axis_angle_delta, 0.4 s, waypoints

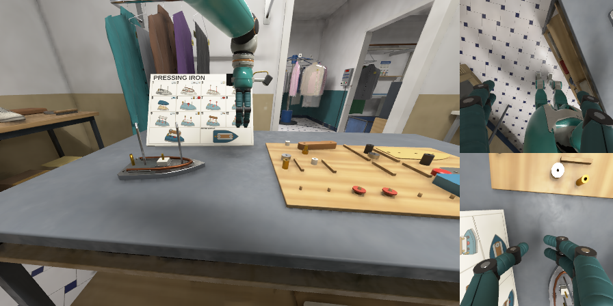R 435 -472 116, -1 1 -100, -64 77 1, 24, tips 0 -21 146, 12 19 146, -12 20 146. L 338 155 308, 0 0 -100, 0 -100 0, 126, tips 0 75 145, 12 -74 147, -12 -74 147. Base. Head -52 23. Camera 165 -73 212, 57 -72 -39, -78 -62 0

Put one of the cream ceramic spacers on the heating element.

right position: -7.0 -12.7 -4.3; rotation: -0.16 -0.22 -0.96 1.9; gripper: 2.4; thumb: 0.0 0.0 -0.1; index: 0.0 0.0 0.0; middle: 0.0 0.0 0.0
left position: 0.0 0.0 0.0
base: 0.0 0.0 0.0
head: 0.1 0.0
